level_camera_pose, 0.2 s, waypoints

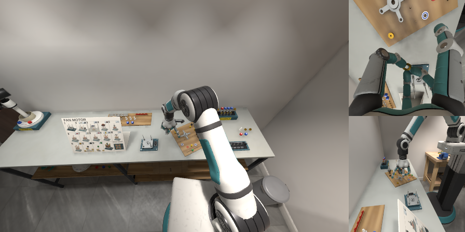R -36 820 548, 1 100 0, -83 1 -56, 16, tips 0 -16 131, 89 -29 145, 10 13 132, -10 13 132, -90 -29 145. Base. Camera 1808, 0 76 65, 100 0 0
R491705387501600500417501444016t500500500i500500500m500500500r500500500l500500500 B500500500

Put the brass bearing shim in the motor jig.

R478705383500600500416500446002t500507495m495493494r505494495
